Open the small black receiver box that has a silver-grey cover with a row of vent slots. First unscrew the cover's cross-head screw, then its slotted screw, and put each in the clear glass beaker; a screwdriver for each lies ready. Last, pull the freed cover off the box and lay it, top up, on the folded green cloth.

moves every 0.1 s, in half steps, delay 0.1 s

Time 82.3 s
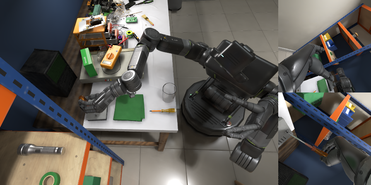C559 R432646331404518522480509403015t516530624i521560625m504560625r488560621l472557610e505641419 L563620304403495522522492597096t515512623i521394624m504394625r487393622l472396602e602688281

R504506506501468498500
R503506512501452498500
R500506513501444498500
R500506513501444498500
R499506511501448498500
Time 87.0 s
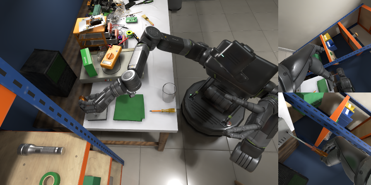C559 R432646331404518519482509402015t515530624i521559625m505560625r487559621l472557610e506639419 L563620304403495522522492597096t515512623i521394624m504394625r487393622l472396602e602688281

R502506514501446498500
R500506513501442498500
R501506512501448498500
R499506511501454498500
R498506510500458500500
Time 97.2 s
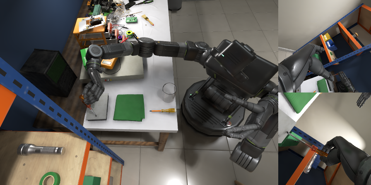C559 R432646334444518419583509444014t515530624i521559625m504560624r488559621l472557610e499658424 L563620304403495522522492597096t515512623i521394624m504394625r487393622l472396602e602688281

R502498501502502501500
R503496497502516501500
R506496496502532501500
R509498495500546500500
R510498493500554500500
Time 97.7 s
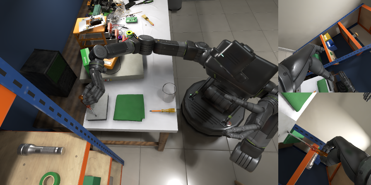C559 R431646334433519428574510433015t516530624i521559625m504560624r488559621l472557610e498659429 L563620304403495522522492597096t515512623i521394624m504394625r487393622l472396602e602688281

R511498490500556500500
R509498489499550502500e516450518
R509498491497544501500e518446504
R508498493500540500500e518444489
R507498494500540500500e514454478
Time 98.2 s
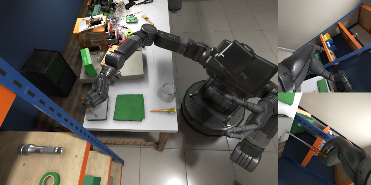C559 R432646333409519462540510409015t516529625i521559625m504559624r488558621l472557610e502649439 L563620304403495522522492597096t515512623i521394624m504394625r487393622l472396602e602688281

R505498494500540500500e508472468
R502498490498544499500
R501498489500552500500
R501496489500560500500
R501496489499562502500
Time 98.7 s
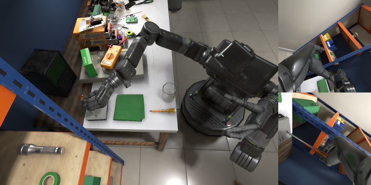C559 R432646332402519498504510401015t516529625i521559625m504559624r488558621l472557610e505641431 L563620304403495522522492597096t515512623i521394624m504394625r487393622l472396602e602688281

R502496490497550501500e508496416
R502496495e503504451
R502498501500510500500e498510479
R501502503
R504506502500488500500
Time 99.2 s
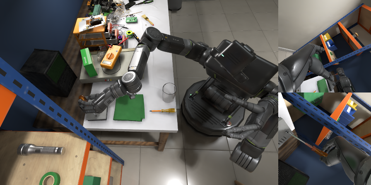C559 R432646332405518525476510403015t516529625i521559625m504559624r488558621l472557610e506639417 L563620304403495522522492597096t515512623i521394624m504394625r487393622l472396602e602688281

R504506506500466500500
R502506514501448498500
R501506516501440498500
R500506513501442498500
R501506512501450498500
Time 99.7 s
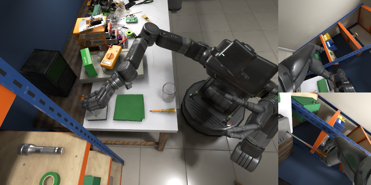C559 R432646332402518493509510401014t516530625i521559625m504559624r488559621l472557610e504642430 L563620304403495522522492597096t515512623i521394624m504394625r487393622l472396602e603688282

R500506509501456498500e494522532
R499506508501458498500e487540523
R496506509501460498500t504544477i499471484m500493497e478562510
R495506511501458498500
R497506512501454498500
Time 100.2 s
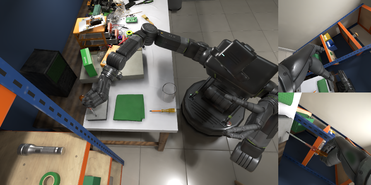C559 R432646333411519459544510411014t515530624i520559625m504560624r488559621l472557610e502648439 L563620304403495522522492597096t515512623i521394624m504394625r487393622l472396602e603688281

R498504510500448500500
R496504509500444500500
R494504508500444500500
R497504507500450500500
R500504504500468500500
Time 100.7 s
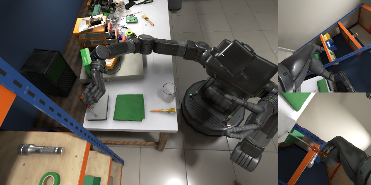C559 R431646334436519425577510437014t515530624i520559625m504560624r488559621l472557610e498660431 L563620304403495522522492597096t515512623i521394624m504394625r487393622l472396602e602688281

hold
R502504501500496500500
hold
hold
hold
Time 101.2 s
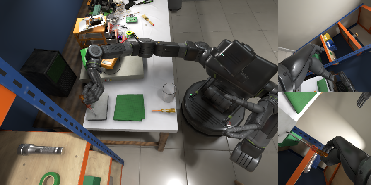C559 R432646334444518419583509444014t515530624i520559625m504560624r488559621l472557610e498659424 L563620304403495522522492597096t515512623i521394624m504394625r487393622l472396602e602688281

R504500500
R503496499503502499500
R503496497503518499500
R507496494500534500500
R511498496500546500500
R511498494500552500500
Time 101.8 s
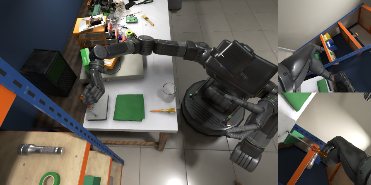C559 R431646333432519429573510433015t515530624i520559625m504560624r488559621l472557610e498659429 L563620304403495522522492597096t515512623i521394624m504394625r487393622l472396602e602688281

R511498490500554500500
R511498490499550502500
R509498491499544502500
R508498493500540500500e520440489
R506498492501538498500e513458475
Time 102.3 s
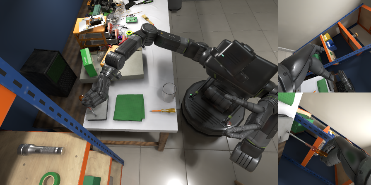C559 R432646333409518462540510409015t515530624i520559625m504560624r488559621l472557610e502649439 L563620304403495522522492597096t515512623i521394624m504394625r487393622l472396602e602688281

R503498493500540500500e507474466
R501498492500544500500e503484455
R502498490498552499500
R501498489498558499500
R501496489499562502500
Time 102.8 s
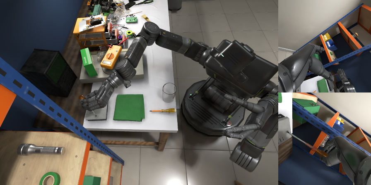C559 R432646332402519498504510401015t515530624i520559625m504560624r488559621l472557610e504641431 L563620304403495522522492597096t515512623i521394624m504394625r487393622l472396602e602688281

R501496492499550502500e509492416
R502496495499528502500e503504449
R502498501
R503502503
R503506503500488500500
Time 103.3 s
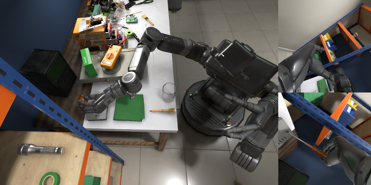C559 R432646332405518525476509403015t515530624i520559625m504560624r488559621l472557610e506639417 L563620304403495522522492597096t515512623i521394624m504394625r487393622l472396602e602688282

R504506506501466498500
R501506512501448498500
R502506514501440498500
R500506513501442498500
R501506512501448498500e495522550
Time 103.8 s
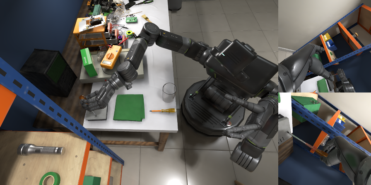C559 R432646332402518493509510401015t515530624i520559625m504560624r488559621l472557610e504641430 L563620304403495522522492597096t515512623i521394624m504394625r487393622l472396602e603688282

R499506511501456498500
R498506510501460498500
R496504509501460498500e480558511
R496506509500460500500
R495506511500454500500
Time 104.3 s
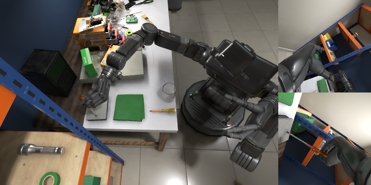C559 R432646333411519458544510411015t515530624i520559625m504560624r488559621l472557610e502648439 L563620304403495522522492597096t515512623i521394624m504394625r487393622l472396602e602688281

R495506511501448498500
R495504511501442498500
R496504509500444500500
R497504507499450502500
R498504504500468500500
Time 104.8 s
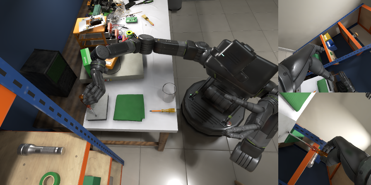C559 R432646334436519425577510437014t515530624i520559625m504560624r488559621l472557610e498659431 L563620304403495522522492597096t515512623i521394624m504394625r487393622l472396602e602688281

R502504501
hold
hold
hold
R503500499
R503498499500502500500
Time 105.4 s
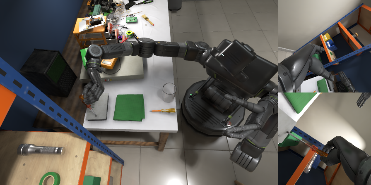C559 R432646334444518420583509444014t515530624i520559625m504560624r488559621l472557610e499659424 L563620304403495522522492597096t515512623i521394624m504394625r487393622l472396602e602688281

R503496497502516501500
R506496496502532501500
R511498496500546500500
R512498492500554500500
R511498490500554500500
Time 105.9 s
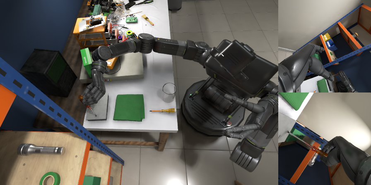C559 R431646334427519435567510427015t515530624i520559625m504560624r488559621l472557610e499659433 L563620304403495522522492597096t515512623i521394624m504394625r487393622l472396602e602688281

R509498489499550502500
R509498491499544502500
R508498493500540500500t504544478i499471485e520440489
R505498494498538499500e514456478
R503498493498540499500e508474468
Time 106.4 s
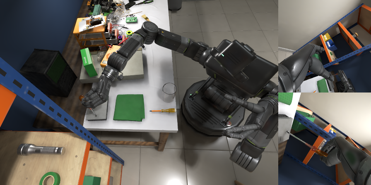C559 R432646333407519468534510407015t515530624i521559625m504560624r488559621l472557610e503646438 L563620304403495522522492597096t515512623i521394624m504394625r487393622l472396602e602688281

R503500493500546500500e503484455
R502498490500552500500t503544477i498472485
R501498489500558500500
R499498488500562500500
R500496491500550500500e508494414
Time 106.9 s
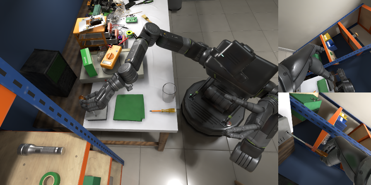C559 R432646332402518508494510401015t515530624i520559625m504560624r488559621l472557610e505640428 L563620304403495522522492597096t515512623i521394624m504394625r487393622l472396602e602688281

R502496495500528500500e503506446
R502498501
R503504503
R505506504500488500500
R504506506500466500500
